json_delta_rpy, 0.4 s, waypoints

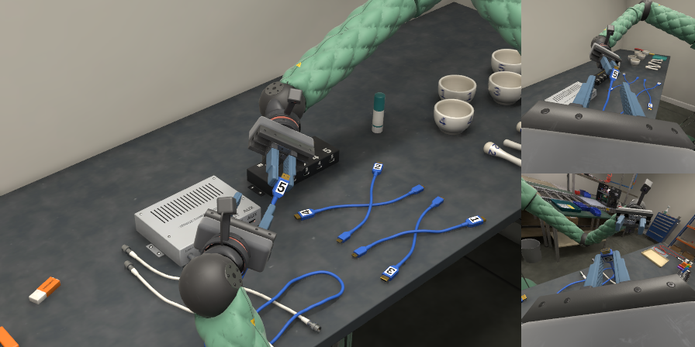R 702 -25 1019, -22 97 -15, 83 26 49, 19. L 719 97 1049, -3 -100 -8, -97 4 -22, 46. Camera 427 1157 1875, 21 -80 -57, -97 -25 -1

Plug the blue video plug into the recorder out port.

{"right": {"position": {"x": 4.2, "y": 13.9, "z": 20.8}, "rotation": {"roll": 0.8, "pitch": 15.6, "yaw": -8.7}, "grip": 0.00}, "left": {"position": {"x": -6.7, "y": -14.4, "z": 0.9}, "rotation": {"roll": -4.8, "pitch": 6.5, "yaw": -0.2}}}
